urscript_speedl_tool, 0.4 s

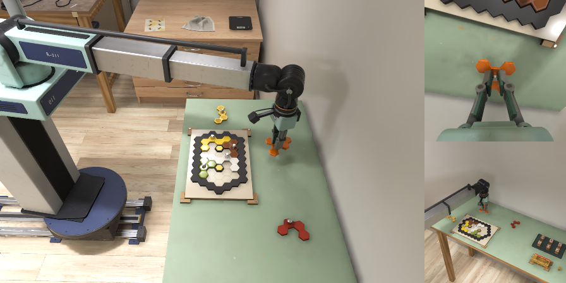R 209 677 657, 0 100 0, -24 0 97, 13. Base. Camera 1606, 0 72 70, 100 0 0

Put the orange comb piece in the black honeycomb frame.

speedl(in_tool([0.253, 0.054, -0.008, 0.00, 0.00, 0.83]), a=5)
rq_move(255)
set_base([0.000, 0.000, 0.000])
